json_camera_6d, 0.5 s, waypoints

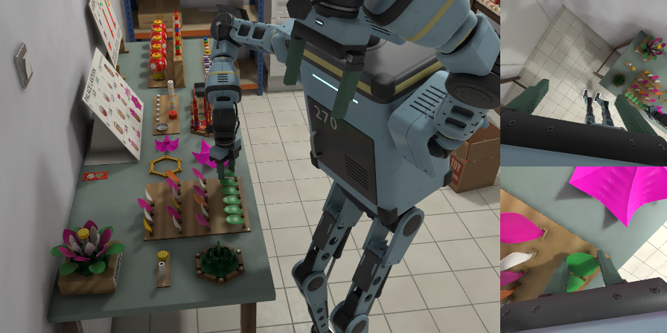R -79 22 1760, 1 81 59, 59 -48 65, 44. L 96 -111 791, -18 86 48, -52 -50 69, 110. Base. Camera 1084, 0 -81 -59
{"right": {"position": [-0.079, 0.022, 1.760], "rotation": [-0.808, -0.338, 0.482, 0.588, -0.480, 0.650], "gripper": 0.044}, "left": {"position": [0.096, -0.111, 0.791], "rotation": [-0.833, 0.128, -0.538, -0.522, -0.501, 0.690], "gripper": 0.110}, "base": [0.000, 0.000, 0.000]}

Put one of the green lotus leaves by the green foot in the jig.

{"right": {"position": [-0.097, 0.002, 1.671], "rotation": [-0.815, -0.333, 0.475, 0.580, -0.477, 0.661], "gripper": 0.034}, "left": {"position": [0.097, -0.112, 0.791], "rotation": [-0.833, 0.127, -0.538, -0.522, -0.501, 0.690], "gripper": 0.110}, "base": [-0.001, 0.000, 0.000]}
